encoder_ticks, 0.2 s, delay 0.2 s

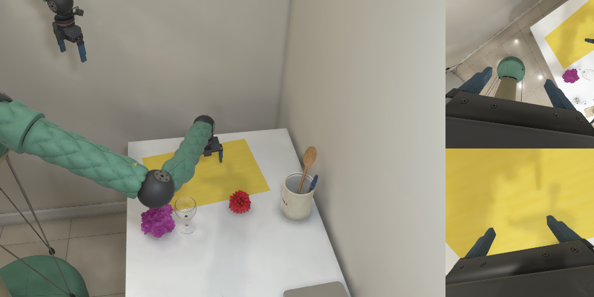R joints 40 60 -59 89 65 -73 -24, 746 -527 85, 6 0 -100, 76 -65 5, 108. L joints 140 15 -128 125 -53 52 -100, 542 -43 537, 0 0 -100, 0 -100 0, 110. Torso joints 857. Camera -340 -1418 1446, 59 44 -67, 60 -80 1
2507,2735,1378,3065,2790,1217,1781,108,3646,2221,591,3469,1444,2637,905,110,857

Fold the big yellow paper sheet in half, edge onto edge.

2497,2693,1361,3020,2785,1216,1735,108,3647,2220,591,3469,1444,2636,906,110,857
